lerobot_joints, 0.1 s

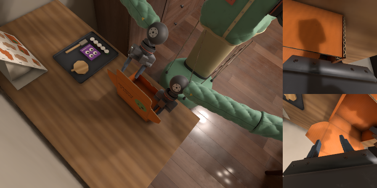R joints 95 46 -103 124 47 -78 45, 748 -148 194, 64 -6 -77, -48 74 -46, 61. L joints 73 36 -94 114 40 -76 83, 747 47 24, 53 -4 -85, 5 100 -1, 14. Torso joints 624. Base. Camera 1078 120 866, -38 -21 -90, -67 74 11
{"right_j1.pos": 94.9, "right_j2.pos": 46.4, "right_j3.pos": -102.6, "right_j4.pos": 124.4, "right_j5.pos": 46.8, "right_j6.pos": -78.4, "right_j7.pos": 45.1, "right_grip.pos": 56, "left_j1.pos": 73.3, "left_j2.pos": 36.4, "left_j3.pos": -94.3, "left_j4.pos": 114.1, "left_j5.pos": 39.8, "left_j6.pos": -76.2, "left_j7.pos": 82.9, "left_grip.pos": 13, "t1.pos": 624.0, "forward.pos": 0.0, "left.pos": 0.0, "turn_left.pos": 0.0}

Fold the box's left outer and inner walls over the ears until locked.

{"right_j1.pos": 97.8, "right_j2.pos": 45.6, "right_j3.pos": -103.5, "right_j4.pos": 124.6, "right_j5.pos": 48.0, "right_j6.pos": -78.6, "right_j7.pos": 36.0, "right_grip.pos": 61, "left_j1.pos": 72.1, "left_j2.pos": 35.9, "left_j3.pos": -95.5, "left_j4.pos": 113.8, "left_j5.pos": 34.6, "left_j6.pos": -76.0, "left_j7.pos": 84.9, "left_grip.pos": 12, "t1.pos": 622.1, "forward.pos": 0.0, "left.pos": 0.0, "turn_left.pos": 0.0}
